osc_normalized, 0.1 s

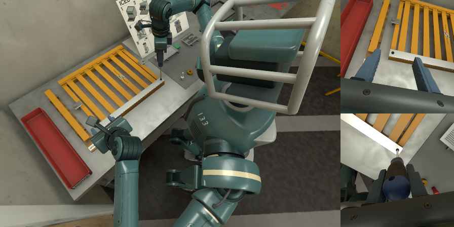R 294 -275 195, 1 0 -100, 15 -99 1, 33. L 447 79 197, 63 -50 -59, -62 -79 0, 56. Base. Camera 213 295 743, 1 -47 -88, -99 -11 4

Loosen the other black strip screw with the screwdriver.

[-0.003, 0.005, 0.000, 0.000, 0.000, 0.283, 1.00, 0.000, 0.000, 0.000, 0.000, 0.000, 0.000, -0.03, 0.000, 0.000, 0.000]
